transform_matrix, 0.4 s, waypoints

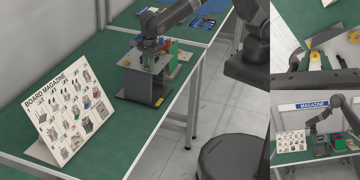R 340 530 1013, 0 0 -100, 99 -15 0, 27. Base. Camera -606 1736 1906, 54 -63 -55, -76 -65 0
matrix: 0.149 0.989 0.003 0.340 0.989 -0.149 0.004 0.530 0.004 0.002 -1.000 1.013; gripper: 0.027
base: 0.000 0.000 0.000

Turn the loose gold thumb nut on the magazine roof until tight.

matrix: 0.188 0.982 0.003 0.339 0.982 -0.188 0.003 0.529 0.003 0.002 -1.000 1.015; gripper: 0.037
